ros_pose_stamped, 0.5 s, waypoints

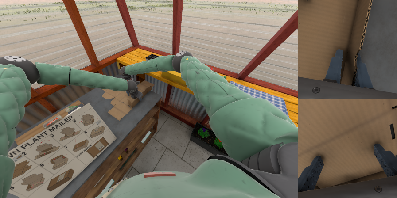R 860 -20 818, -33 -17 -93, 47 -88 0, 90. L 752 -66 832, 25 -27 -93, -72 -69 1, 18. Base. Head -13 47. Camera 144 -17 1488, 66 -15 -74, -22 -98 0
right_pose: {position: {x: 0.8600, y: -0.0204, z: 0.8182}, orientation: {x: 0.952, y: 0.240, z: -0.185, w: 0.045}}
right_gripper: {position: 0.0901}
left_pose: {position: {x: 0.7515, y: -0.0663, z: 0.8318}, orientation: {x: 0.903, y: -0.386, z: 0.171, w: 0.077}}
left_gripper: {position: 0.0180}
base: {forward: 0.0000, left: 0.0000, turn_left: 0.000}
head: {pan: -0.221, tilt: 0.822}

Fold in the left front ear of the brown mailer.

right_pose: {position: {x: 0.8602, y: -0.0496, z: 0.8521}, orientation: {x: 0.915, y: 0.370, z: -0.161, w: 0.023}}
right_gripper: {position: 0.0291}
left_pose: {position: {x: 0.7482, y: -0.0679, z: 0.8325}, orientation: {x: 0.903, y: -0.386, z: 0.172, w: 0.077}}
left_gripper: {position: 0.0090}
base: {forward: 0.0000, left: 0.0001, turn_left: 0.001}
